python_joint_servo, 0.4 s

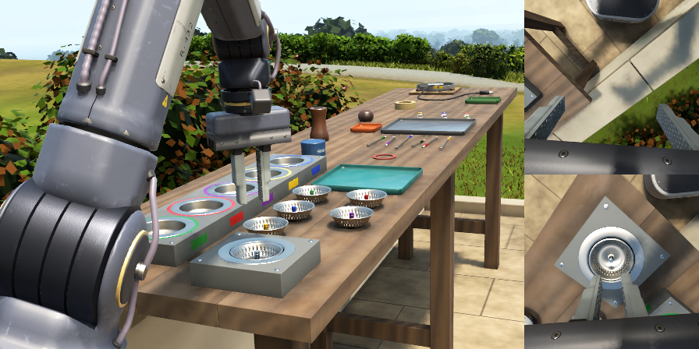R joints 26 11 -7 95 -17 64 -26, 372 -470 942, 0 0 -100, 0 100 0, 22. L joints -41 37 1 62 -16 95 42, 444 -41 1106, 0 0 -100, 0 100 0, 110. Torso joints 452. Camera -523 -188 1191, 92 -31 -23, -33 -94 -6
right.servo_j([0.457, 0.198, -0.121, 1.654, -0.303, 1.111, -0.462])
right.gripper.move(0.022)
left.servo_j([-0.710, 0.642, 0.026, 1.077, -0.273, 1.660, 0.742])
left.gripper.move(0.110)
torso.move(0.452)

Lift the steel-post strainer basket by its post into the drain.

right.servo_j([0.451, 0.189, -0.118, 1.635, -0.302, 1.143, -0.463])
